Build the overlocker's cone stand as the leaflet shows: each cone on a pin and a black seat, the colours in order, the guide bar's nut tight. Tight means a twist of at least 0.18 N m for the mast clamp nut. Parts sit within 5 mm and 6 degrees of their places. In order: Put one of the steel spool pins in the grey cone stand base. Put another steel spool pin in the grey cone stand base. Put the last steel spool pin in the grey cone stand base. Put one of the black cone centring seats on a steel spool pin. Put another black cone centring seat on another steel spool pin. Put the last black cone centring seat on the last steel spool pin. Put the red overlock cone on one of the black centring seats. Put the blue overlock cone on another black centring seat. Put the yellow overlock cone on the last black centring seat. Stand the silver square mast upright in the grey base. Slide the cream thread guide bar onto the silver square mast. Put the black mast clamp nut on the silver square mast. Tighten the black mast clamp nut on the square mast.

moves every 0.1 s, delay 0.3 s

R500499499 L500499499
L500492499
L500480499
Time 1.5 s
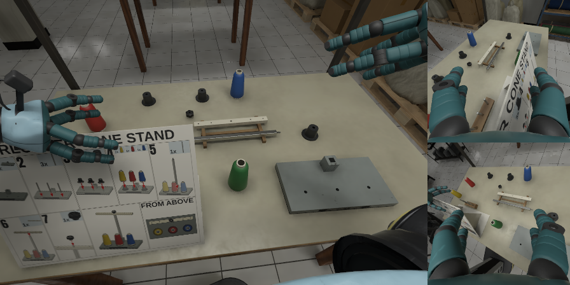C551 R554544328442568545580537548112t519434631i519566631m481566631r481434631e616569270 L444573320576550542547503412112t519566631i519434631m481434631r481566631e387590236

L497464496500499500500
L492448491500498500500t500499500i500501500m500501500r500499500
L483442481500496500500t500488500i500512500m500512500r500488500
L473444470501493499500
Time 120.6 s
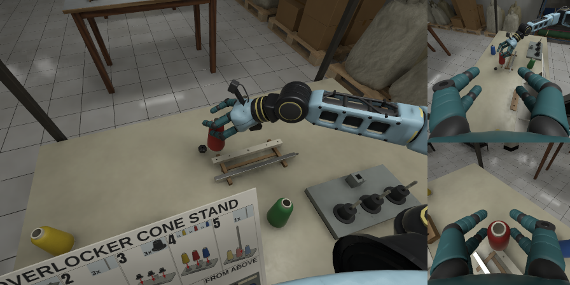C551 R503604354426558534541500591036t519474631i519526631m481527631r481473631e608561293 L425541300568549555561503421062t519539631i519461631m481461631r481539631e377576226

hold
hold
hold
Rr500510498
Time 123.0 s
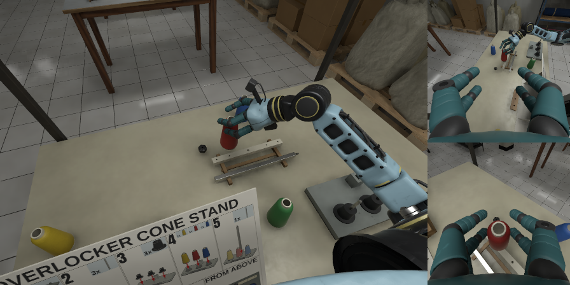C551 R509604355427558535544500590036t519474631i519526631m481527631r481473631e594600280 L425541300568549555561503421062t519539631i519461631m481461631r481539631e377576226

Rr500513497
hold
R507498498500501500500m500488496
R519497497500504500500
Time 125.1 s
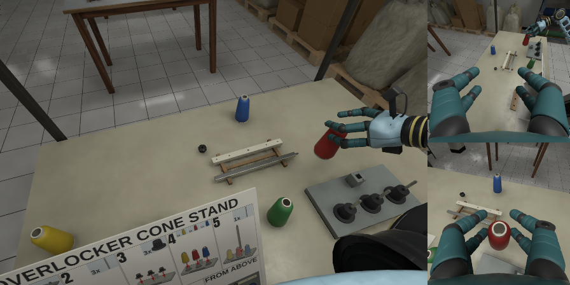C551 R581594337454558567583500556036t519474631i519526631m481527631r481474631e593602234 L425541300568549555561503421062t519539631i519461631m481461631r481539631e377576227

R555492451500515500500
R547499458499512500500
R533510470499509500500m500484495
R519515483m500483495
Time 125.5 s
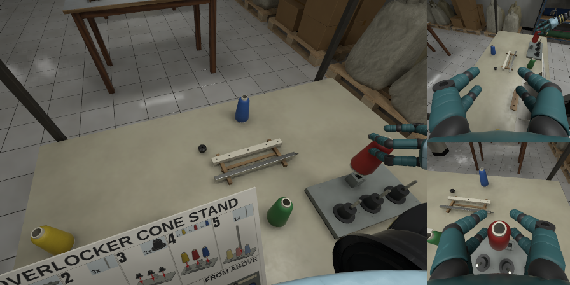C551 R599591322466558574591500542036t519474631i519526631m481527632r481474631e587601225 L425541300568549555561503421062t519539631i519461631m481461631r481539631e377576227

R509513492r500513497
hold
hold
hold
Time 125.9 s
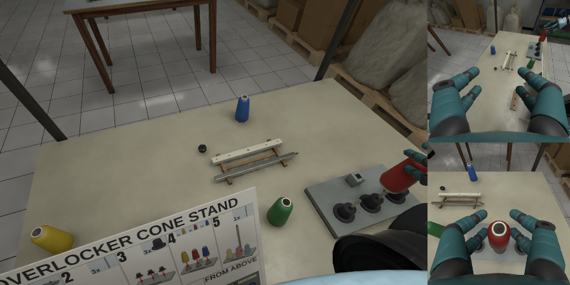C551 R609593313473558577594500534036t519474631i519526631m481527631r481474631e583602221 L425541300568549555561503421062t519539631i519461631m481461631r481539631e377576227

R500500499r500514496
hold
hold
R500509499
R500520498
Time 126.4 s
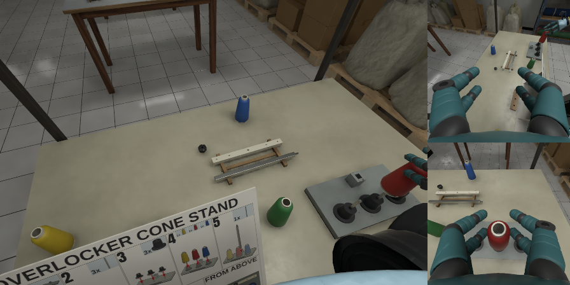C551 R610594312473558577594500533036t519474631i519526631m481526631r481473631e582602221 L425541300568549555561503421062t519539631i519461631m481461631r481539631e377576227

R500532498
R499539498499500499500r500515496
R499542498m500483495
R499543498
R500537498
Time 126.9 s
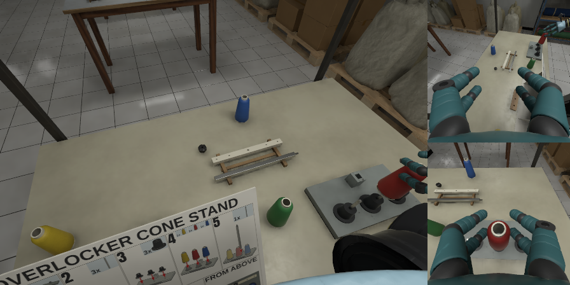C551 R610601312473558577594500533036t519474631i519526631m481526631r481473631e578604220 L425541300568549555561503421062t519539631i519461631m481461631r481539631e377576227

R500530499t500494500i500507500m500489496r500509497
R500519499t500490500i500510500m500495497r500503498
Rm500497498r500502498
Rm500499498r500501498
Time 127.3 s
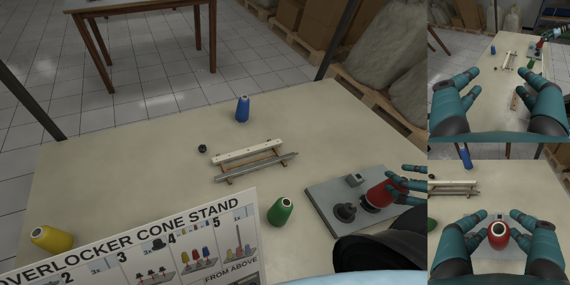C551 R610613312473559576594500533036t519474631i519526631m481526631r481473631e572606220 L425541300568549555561503421062t519539631i519461631m481461631r481539631e377576227

Ri500503500m500500499r500500499
Rm500502500r500499500
Rm500503501r500497501
Rm500504501r500496501
